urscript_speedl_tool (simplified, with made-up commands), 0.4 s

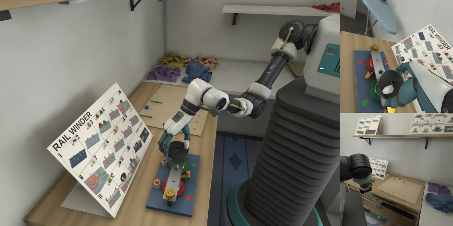R 26 529 594, 0 100 0, -85 0 -53, 79, tips 15 0 125, 24 95 126, 6 93 125, -10 43 56, -22 42 51. Base. Camera 642, 0 54 84, 100 0 0

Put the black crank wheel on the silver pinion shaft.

speedl(in_tool([0.105, 0.056, 0.009, 0.01, 0.02, 0.59]), a=5)
rq_move(84)
set_thumb([0.000, 0.000, 0.000])
set_index([0.000, 0.000, 0.000])
set_middle([0.000, 0.000, 0.000])
set_ring([0.000, 0.000, 0.000])
set_little([0.000, 0.000, 0.000])
set_base([0.000, 0.000, 0.000])
